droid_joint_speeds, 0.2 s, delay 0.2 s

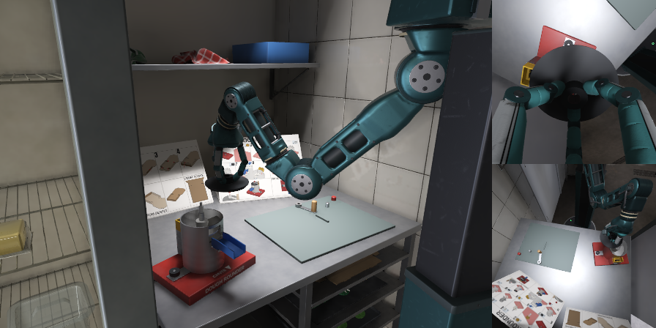R joints -53 37 109 -21 -110 -162, 389 353 289, 0 0 -100, -93 -37 0, 29, tips 0 -22 152, 20 11 153, -20 12 152. Torso joints 759. Base. Camera -501 546 601, 92 -26 -29, -27 -96 -1

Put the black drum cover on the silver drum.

[-0.14, -0.05, -0.43, 0.09, 0.50, 0.04, 0.91, 0.000, 0.000, 0.000, 0.000, 0.000, 0.000, 0.000, 0.000, 0.000, 0.000, 0.000, 0.000, 0.00]
